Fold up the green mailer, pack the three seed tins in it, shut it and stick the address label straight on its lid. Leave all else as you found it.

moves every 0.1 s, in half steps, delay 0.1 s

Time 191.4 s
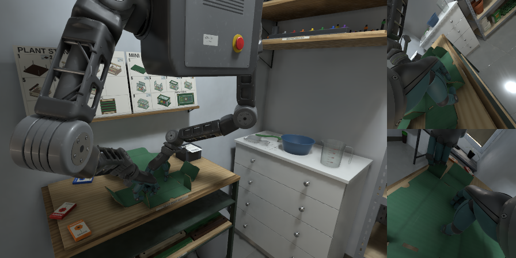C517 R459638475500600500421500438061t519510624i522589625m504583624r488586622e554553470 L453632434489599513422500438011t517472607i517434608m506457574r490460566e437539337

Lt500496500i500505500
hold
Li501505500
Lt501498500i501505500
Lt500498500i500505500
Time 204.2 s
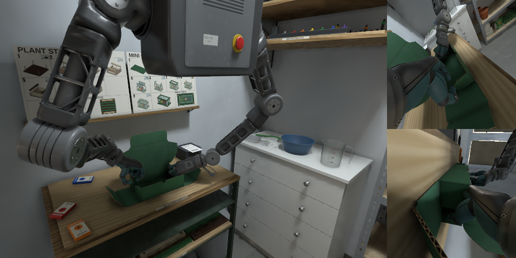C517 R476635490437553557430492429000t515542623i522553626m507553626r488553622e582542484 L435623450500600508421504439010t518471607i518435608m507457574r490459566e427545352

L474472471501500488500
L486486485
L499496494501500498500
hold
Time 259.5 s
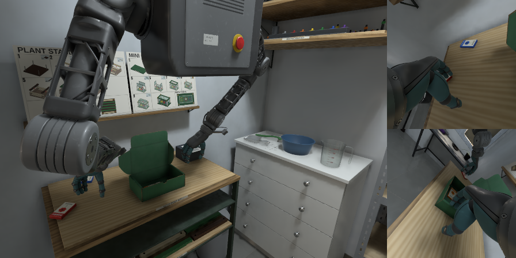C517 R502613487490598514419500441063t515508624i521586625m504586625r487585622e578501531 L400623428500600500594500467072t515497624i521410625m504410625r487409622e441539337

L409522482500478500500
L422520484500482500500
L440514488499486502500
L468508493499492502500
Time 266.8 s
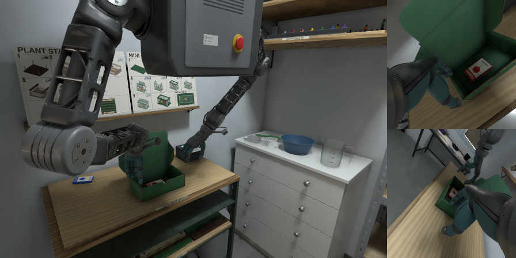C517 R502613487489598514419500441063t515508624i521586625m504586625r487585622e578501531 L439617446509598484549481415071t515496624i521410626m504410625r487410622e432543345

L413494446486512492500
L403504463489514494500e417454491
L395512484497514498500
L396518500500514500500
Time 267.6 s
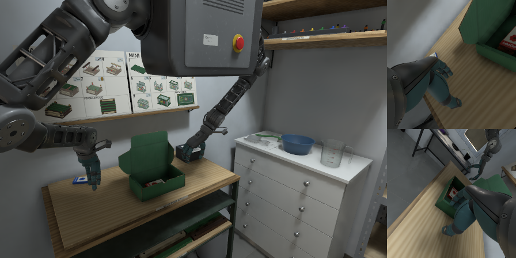C517 R502613486490598514419500441063t515508624i521586625m504586625r487585622e578501531 L401619439509596474530473409071t515496624i521410626m504410625r487410622e405530345

L436528580516506505500
L436526580516506505500
L436524580516506505500
L439522579516506505500
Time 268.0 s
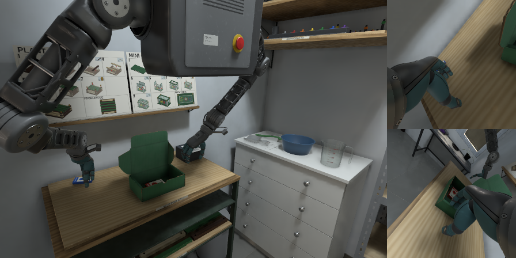C517 R502613486490598514419500441063t515508624i521586625m504586625r488585622e578501531 L386625455505599485526484405071t515496624i521410626m504410625r487410622e403536358

L441520576515502506500
L444516573514500505500
L454514563512500504500
L461510549510500503500
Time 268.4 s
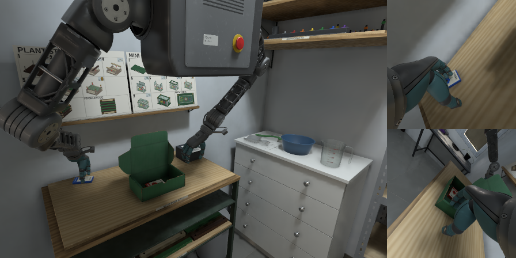C517 R502613486490598514419500441063t515508624i521586625m504586625r487585622e578501531 L374629472501600496524495403071t515496624i521410626m504410625r487410622e401539374

L481506526
L493502510
hold
hold
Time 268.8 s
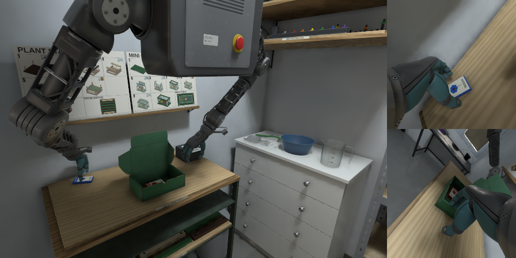C517 R502613486490598514419500441063t515508624i521586625m504586625r487585622e578501531 L369631479500600500524500403071t515496624i521410626m504410625r487410622e401539382

L503514500
L504530501500502500500
L505536504
L502532504
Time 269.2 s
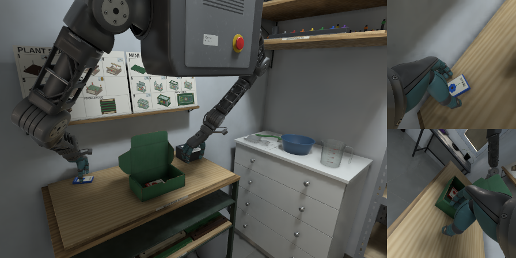C517 R502613486490598514419500441063t515508624i521586625m504586625r487585622e578501531 L369634479500600500523500403071t515496624i521410626m504410625r487410622e401539384

L502518501
hold
L501504498
L501504498t500492501i500505500m500506501r500506500
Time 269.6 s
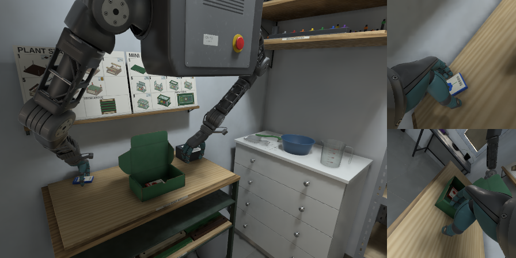C517 R502613486490598514419500441063t515508624i521586625m504586625r488585622e578501531 L369638480500600501523501403070t515496624i521411626m504411625r487410622e402540387

Lt500486501i500511500m500512501r500512500
Lt500487500i500511500m500512500r500512500
L502506494497500500500t500491500i500511500m500512500r500512500
Lt500491500i500511500m500513500r500510500
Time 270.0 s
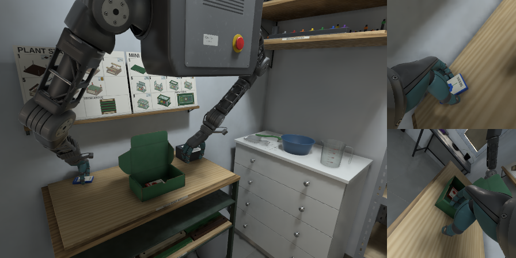C517 R502613487490598514419500441063t515508624i521586625m504586625r487585622e578501531 L369637480500600501523501403051t515486625i521421626m504420625r487421622e402540387

Lt500490500i500505500m500505500r500505500
Lt500502499i500507499m500499499r500499500
Lt501491498m500503499r500502499
Lt501482496i499511497m500507498r500504499
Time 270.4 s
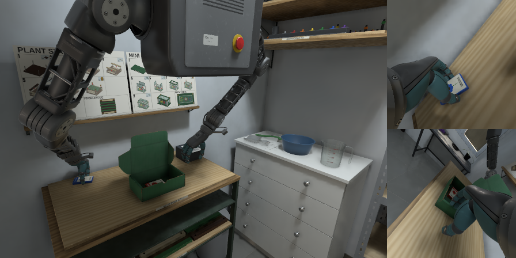C517 R502613487490598514419500441063t515508624i521586625m504586625r487585622e578501531 L369637481500600501523501403048t515487625i521424626m504424625r487425622e402540387

Lt502473494i499516497m500509498
hold
Lt501474495i500517497m500510498r501504499
hold
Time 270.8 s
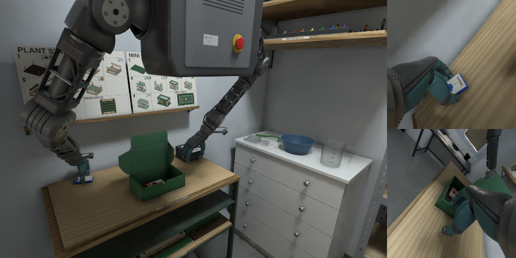C517 R502613487490598514419500441063t515508624i521586625m504586625r487585622e578501531 L369637481500600501523501403044t516484624i521424625m504425625r487426622e402540387

Lt500474495
hold
L503500492
L508478489
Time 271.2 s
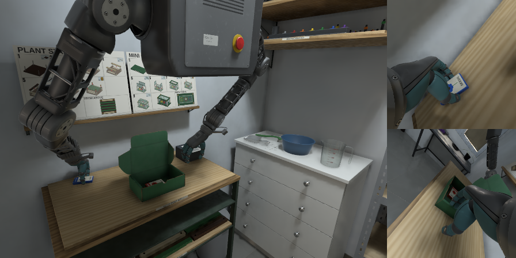C517 R502613487490598514419500441063t515508624i521586625m504586625r487585622e578501531 L369637481500600501523501403044t516484625i521425625m504426625r488426621e402540387

L513452482496500499500
L530450463492500497500
L551466438488500496500t499473494
L567480420485500496500
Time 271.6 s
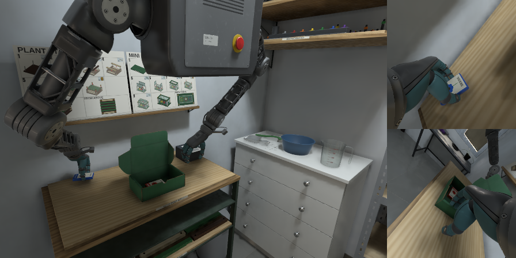C517 R502613487489598514419500441063t515508624i521586625m504586625r487585622e578501531 L374629474501600497523496403044t516485625i521425625m504426625r488427621e401539377

L568480418485498496500
L565476419485496494500
L564476418483494492500
L562474419484492495500
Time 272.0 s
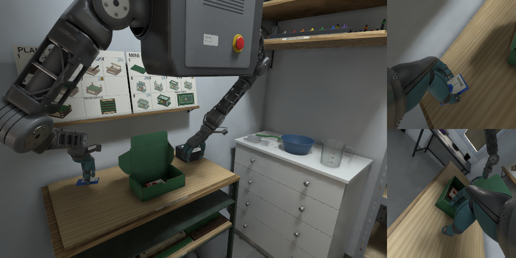C517 R502613486490598514419500441063t515508624i521586625m504586625r487585622e578501531 L388625456504599486525485404044t515485625i521426625m504426625r488426621e404537360

L565474419484492495500
L570474422484492495500e504470444
L574474430484490495500
L587476453488488496500
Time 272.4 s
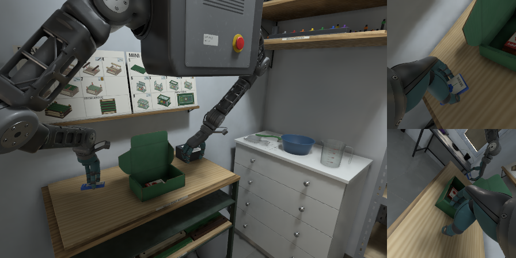C517 R502613486490598514419500441063t515508624i521586625m504586625r487585622e578501531 L402619439508596475530473408044t515485625i521426625m504426625r488426621e406531346

L599480477495486496500
L606482501500486500500
L604486517503484502500
L597492540509484504500
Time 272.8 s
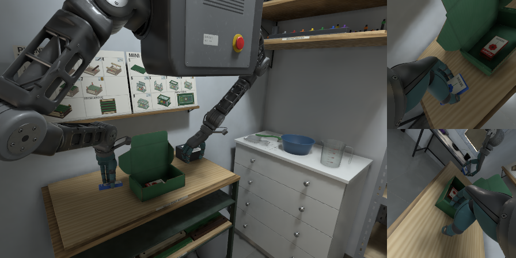C517 R502613486490598514419500441063t515508624i521586625m504586625r487585622e578501531 L423615435512596473539470413044t515485625i521426625m504426625r488426621e414532340

L589500558512486507500
L582502574516488509500
L579504578517488510500
L573508576517486510500e577538550
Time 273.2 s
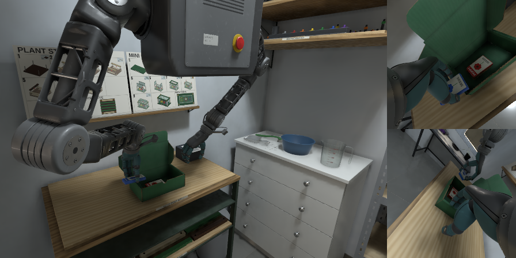C517 R502613486490598514419500441063t515508624i521586625m504586625r487585622e578501531 L442615448509598483550481415044t515485625i521426625m504426625r488426621e431543345

L568516573517488510500e569530551
L554530562516492509500e557522547
L539544549514494508500e545516541
L523548532510496507500e531512533
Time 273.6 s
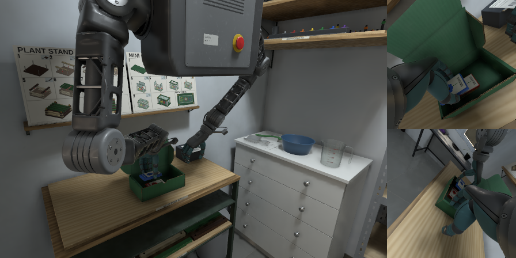C517 R502613487490598514419500441063t515508624i521586625m504586625r487585622e578501531 L455620463503600495557494418044t515485625i521426625m504426625r488426621e446549356

L516544522508498506500e519508524
L506538512
L500532503t500480496i499511498m501507498r500502500
L498518499t500493499i500504499m500502499r500501500
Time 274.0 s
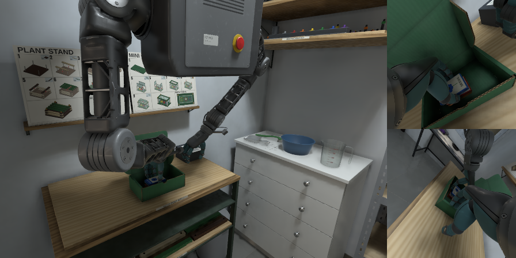C517 R502613486490598514419500441063t515508624i521586625m504586625r487585622e578501531 L457629467500600500559500419044t515485625i521426625m504426625r488426621e451551362

Lt500501500i500499500m500499500r500499500
L500500500t500503500i500497500m500497500r500497500
Lt500504500i500495500m500495500r500495500
Lt500505500i500492500m500491500r500492500
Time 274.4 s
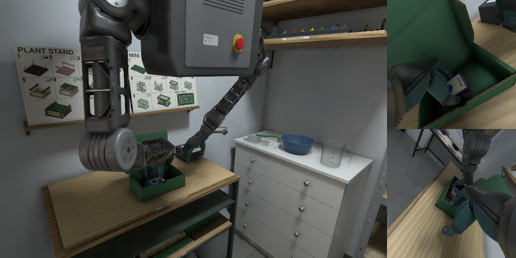C517 R502613486490598514419500441063t515508624i521586625m504586625r488585622e578501531 L457630467500600500559500419050t515488625i521423625m504424625r487424622e451552362

Lt500502500i500494500m500494500
Lt500499500i500497500
hold
Lr500499500
hold
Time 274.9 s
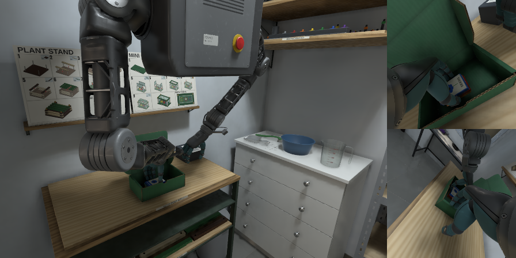C517 R502613486490598514419500441063t515508624i521586625m504586625r487585622e578501531 L457630467500600500559500419057t515489624i521417625m504417625r487417622e451552362

hold
L500470500
L496442495t500495500i500505500m500505500r500504500
L483436470t500493500i500504500m500502500
L467446443501500498500t500496500i500504500m500504500r500504500
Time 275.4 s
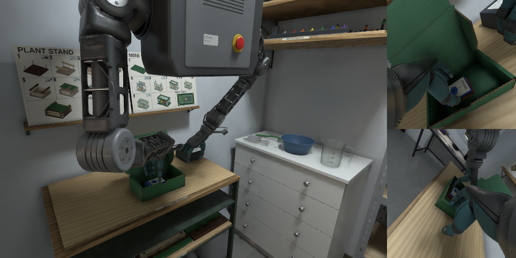C517 R502613487490598514419500441063t515508624i521586625m504586625r487585622e578501531 L457622466500600500559500419053t515487625i521419625m504419625r487418622e451551360

L452460430506504489500t500496500i500504500m500505500r500505500
L445470437508508479500t500494499i500505499m500503499e416456422
L445480454510510473500t500498500i500503500m500503500e404454441
R497502498501500498500 L451488469513510470500t501492499i500505500m500503500e405456460
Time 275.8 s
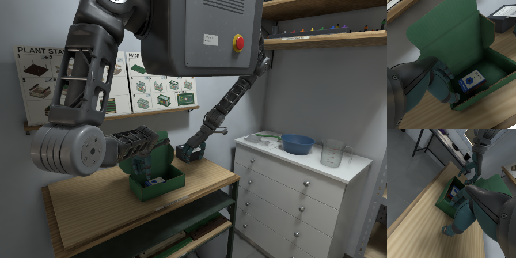C517 R502613486489598514419500441063t515508624i521586625m504586625r487585622e578501531 L447614453510599504555498417041t515481624i521425625m504424625r487424622e439544345

R481504479502500497500 L457494478515512469500t500501500i500499500m500499500
R459506457505500496500 L456496482514512471500t500502500i500499500m501500500
R441510442507502498500 L454496481513512470500m500499500
R440514440510502497500 L457496481514512468500
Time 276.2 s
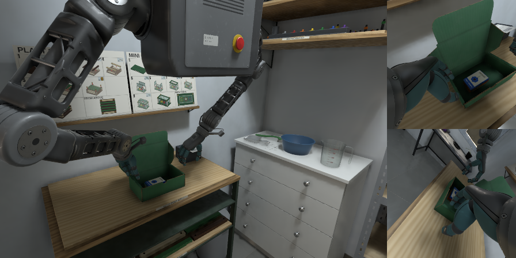C517 R496614481491598517419503442063t515508624i521586625m504586625r487585622e573505531 L439613449532594512546496412041t515480624i521425625m504424625r487424622e420534338

R447524458512502501500 L457498481514512468500
R458534483512502504500 L460498483514510468500
R476532502509500504500 L470496487511508476500
R488524509506500505500 L476498489508506483500
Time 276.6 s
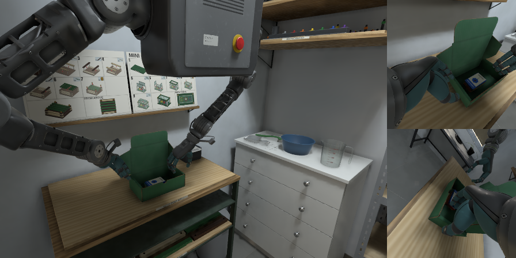C517 R486620474491597525418507443063t515508624i521586625m504586625r488586622e562517528 L431611445553583518537496407042t515482624i521425625m504424625r487424622e399522341

R497520510505500504500 L486500495505504486500
R497520508503500502500 L487500498505504486500
R495520506503500502500 L480500493504504488500
R495524506 L473500490507504488500
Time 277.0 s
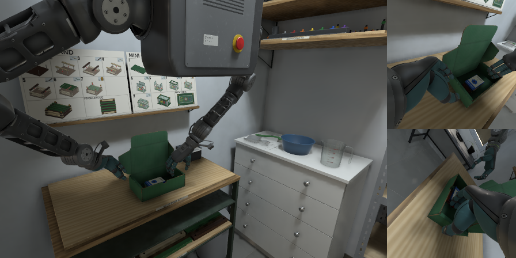C517 R485624476489595528418507443063t515508624i521586625m504586625r488586622e562520526 L428611445562576519534497406042t515482624i521425625m504424625r487424622e386513349

R498530503 L472500487508506483500
R498534503498500499500 L470500490507508480500
R498538503495500496500 L458500499509510477500
R499540502494500495500 L445504514511512476500
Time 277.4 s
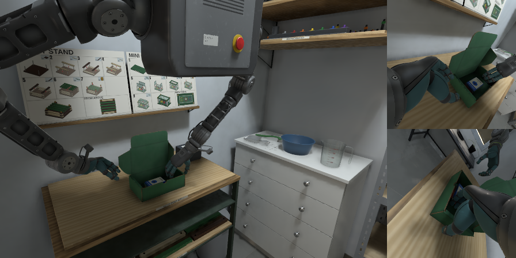C517 R484630477489596527418507443063t515508624i521586625m504586625r488586622e561523524 L422610443572567521529498404042t515482624i521425625m504424625r487424622e378506360

R498536503490500493500 L435508541509508482500
R498528503486500489500 L436510567504504491500
R496520505484500488500 L449510582e500516577
R498518503484500488500 L466508587
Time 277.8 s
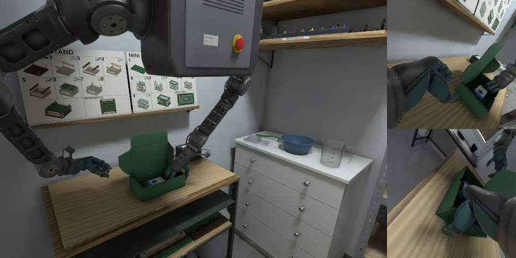C517 R484637477495598519418507442062t515508624i521585625m504586625r488586622e555525524 L409612453580557520524500403042t515482624i521425625m504424625r487424622e375508375

R502520504490500490500 L494508582
Ri500503501 L519506571
Ri500505502 L540502554
L547500537
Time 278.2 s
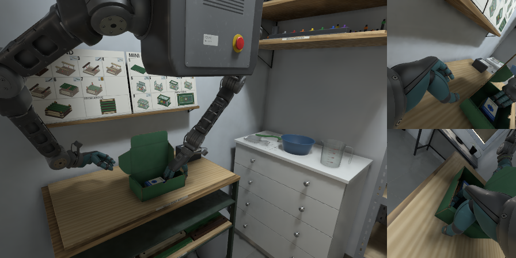C517 R483638477498599511419505442061t515508624i521582624m504586625r488586622e550523526 L409613469580557520524500403042t515482624i521425625m504424625r487424622e377511389

R506516505504500495500i500506502 L536500519
R506518505i501507501 L516500505
Ri501507501
Ri501508500
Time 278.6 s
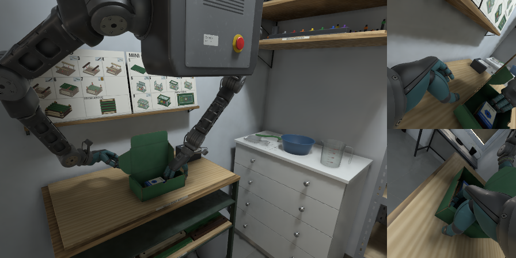C517 R483638477497599510419504441061t515508624i521582626m504586625r488586622e550523526 L415613473580557520524500403042t515482624i521425625m504424625r487424622e378513391

Ri501509500
R506518502506502495500
Ri501509500
Ri501510500 L497498498
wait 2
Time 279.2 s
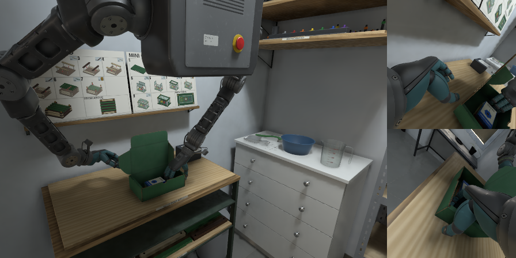C517 R483638477498599510419504442062t515508624i521583625m504586625r488586622e550523526 L415613473580557520524500403042t515482624i521425625m504424625r487424622e378513390

Ri500510500 L500500497
Ri500511500
L502500494
L511500481
Ri501512500 L521502468
L526502465
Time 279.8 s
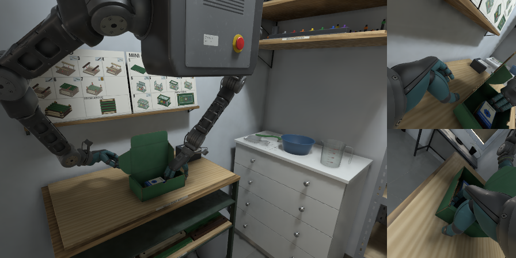C517 R483638477498599510419504442062t515508624i521584625m504586625r488586622e550523526 L416613472580557520524501403042t515482624i521425625m504424625r487424622e378513389

L531502468
Ri501512500 L537502473
L547502480t501503501
Ri501513499 L553502492t502504501
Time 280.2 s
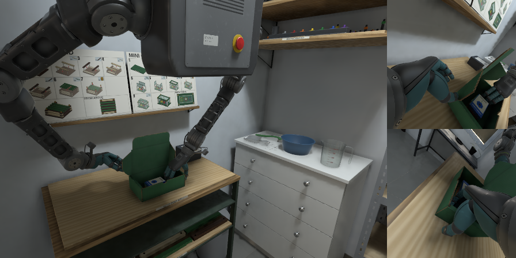C517 R483638477498599510419504442062t515508624i521584625m504586625r488586622e550523526 L422613466579557520524501403039t513479624i521425625m504424625r487424622e378514383

L555502503t502497501i500505500m500505500r500505500
Ri501513499 L549500511
L538500516t502496500i500505500m500505500r500505500
Ri501513500 L526500519t502495500i500502500m500505500r500505500
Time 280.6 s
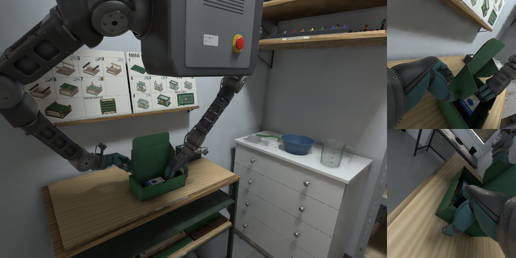C517 R483638477498599510419504442062t515508624i521585625m504586625r488586622e550523526 L432613466579557520524500403034t513477624i521428625m504428625r487428622e380517382

L520500520t502500500i500499500m500505500r500505500
L516500519i500499500m500505500r500505500
Ri500514499 L511500518t502498500i500502500m501500500
L506500515t503481495i499510498m500502499r500502500
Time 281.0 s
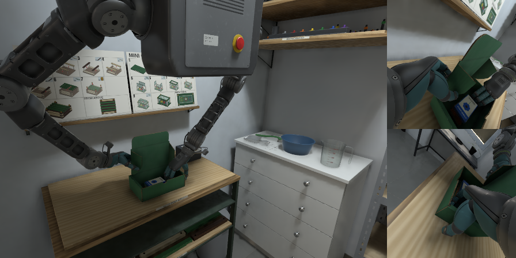C517 R483638477498599510419504442062t515508624i521585626m504586625r488586622e550522526 L437613470579557520524500403031t514477625i521428625m504433625r487434622e381519384

L504498511t504467488i499518495m500505497
L501498508t504464485i499520493m500509496
L498498503t502480492i500516495m500506498
L494498501t502484493i500519493m500507498r500502500
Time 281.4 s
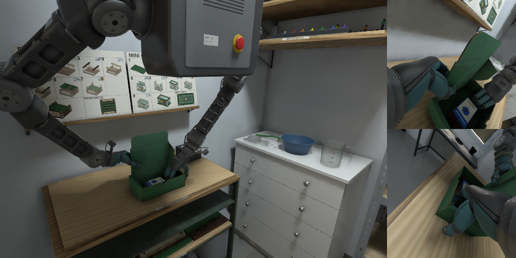C517 R484638477498599510419504442063t515508624i521585625m504586625r488586622e550523526 L438613473579557520524500403005t516458619i520437624m504438623r488436622e382520385

L494498501t502483493i500520493
L494498501t502480491i500520492m501507498r500504500
L494498501t502478490i500520492m501507498r500504500
Ri501513499 Lr500504500
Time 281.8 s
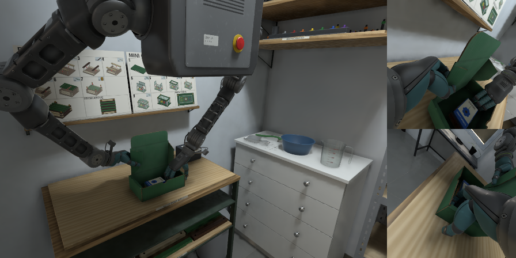C517 R484638477498599510419504442063t515508624i521585625m504586625r488586622e550523526 L437613473580557520525500403004t516459621i520439624m504441623r488438622e382520386

Lt501477489i499520492m500508497
Lt501476489i498521492m500508497r500502500
hold
Ri502513500
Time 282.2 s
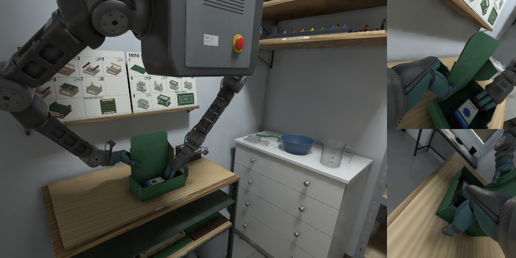C517 R484638477498599510419504442063t515508624i521585625m504586625r488586622e550523526 L437613474579557520525500403004t516459621i519439624m504442623r488442622e382520386

Lt501480491i502520492r500502500
Lt500487495i503516494m500506498r500501500
L498496499t500494498i501507498m500502499
L497488500t500500499i499499500m500499500r500498500
L498472499t500501499i499497500m500496500r500496500
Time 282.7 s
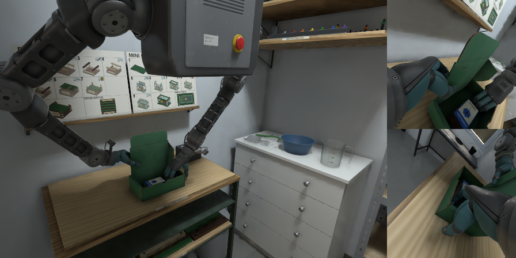C517 R483638477498599510419504442063t515508624i521585626m504586625r488586622e550522526 L437613474579557520525500403004t515461622i519440625m504442623r488444622e382519386

Ri501513499 L498456496t501503500i499495500m500494501r500494500
L497448490t501515501i500486500m500490501r500488500
L497442490t501520501i501483500m500487501r500484500
Ri500513499 L499436492498500503500t501521501i502486500m500489501
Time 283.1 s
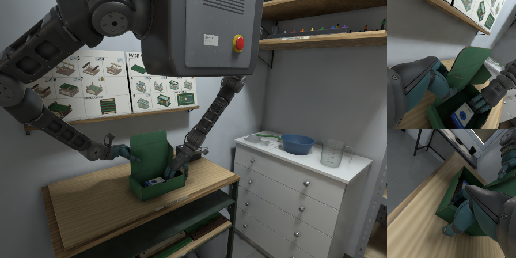C517 R483638477498599510419504442063t515508624i521585626m504586625r488586622e550522526 L437605473579557520524500403018t515467623i517433625m504436624r487437622e379515382

L502434497496498509500t501515501i502497501
L509440504494496518500t501509500i503503500
L516446512491494526500t500499500i502504500
L516448515489494532500t500494500
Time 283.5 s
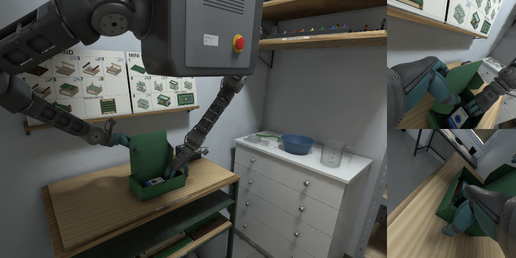C517 R484638477498599510419504442063t515508624i521585626m504586625r488586622e550522526 L438591473575563520526500403050t516489624i520423625m504425625r487424622e376509374

L514450515489494534500t499493500e530538463
L512452517489492534500e524534488
L513454520489492534500
L509460522489492534500
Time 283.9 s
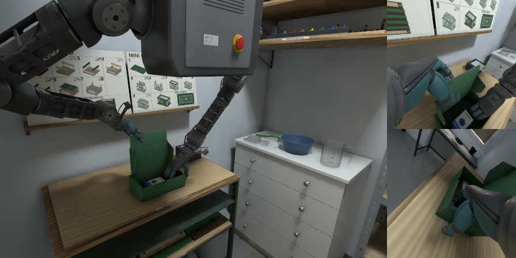C517 R484638477498599510419504442063t515508624i521585626m504586625r488586622e550522526 L441581477556581518531499405043t515483624i521424625m504425625r487424622e381516367

Ri501513498 L508468523488492533500
L507480525488494533500
L506490529488494533500
L505498531486494532500
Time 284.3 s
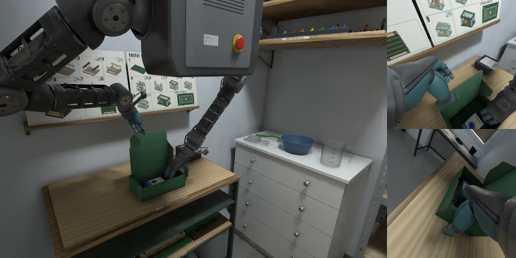C517 R484638477498599510419504442063t515508624i521586625m504586625r488586622e550523526 L442575482534593513537500407043t515483624i521424625m504425625r487424622e383521376

Ri501513500 L503500532486494532500
L503504530486494532500
Ri501512500 L503508527487494530500
L505520516491496523500e523512557
